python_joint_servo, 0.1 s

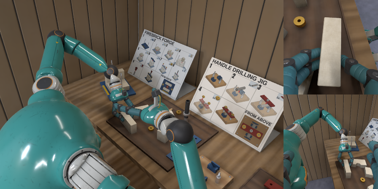R joints 54 64 20 139 128 -57 82, 301 -92 362, 1 99 -14, 100 -2 -1, 126, tips 0 -75 146, 12 74 147, -12 74 147. L joints 128 94 -120 126 -48 37 -155, 398 178 53, -1 -62 -79, -100 2 0, 26, tips 0 21 145, 12 -22 147, -12 -22 146. Torso joints 399. Base. Camera -75 -728 895, 43 70 -57, 85 -53 0
right.servo_j([0.942, 1.126, 0.343, 2.428, 2.241, -0.998, 1.429])
right.gripper.move(0.126)
right.move_thumb(0.000, -0.075, 0.146)
right.move_index(0.012, 0.074, 0.147)
right.move_middle(-0.012, 0.074, 0.147)
left.servo_j([2.229, 1.643, -2.101, 2.200, -0.844, 0.648, -2.708])
left.gripper.move(0.026)
left.move_thumb(0.000, 0.021, 0.145)
left.move_index(0.012, -0.022, 0.147)
left.move_middle(-0.012, -0.022, 0.146)
torso.move(0.399)
base.move(0.000, 0.000, 0.000)

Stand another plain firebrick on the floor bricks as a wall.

left.servo_j([2.259, 1.670, -2.077, 2.202, -0.835, 0.700, -2.688])
left.gripper.move(0.011)
left.move_thumb(0.000, -0.004, 0.132)
left.move_index(0.012, 0.001, 0.138)
left.move_middle(-0.012, -0.001, 0.139)
